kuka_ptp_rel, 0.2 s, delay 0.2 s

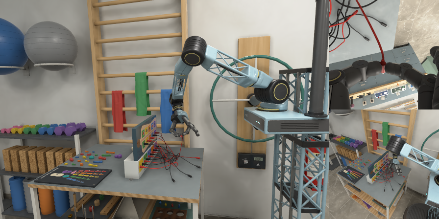R joints -21 61 -59 115 -109 -89 -63, 567 -69 1032, -12 59 -80, -94 18 28, 4, tips 0 -16 159, 30 95 176, 0 11 160, -30 103 173. Torso joints 663. Camera 542 1211 1394, 10 -98 -15, -99 -10 -4

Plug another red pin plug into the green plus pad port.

PTP_REL {A1 -1.77, A2 -0.56, A3 -1.05, A4 0.94, A5 5.80, A6 1.85, A7 12.55}
GRIP(0.1)
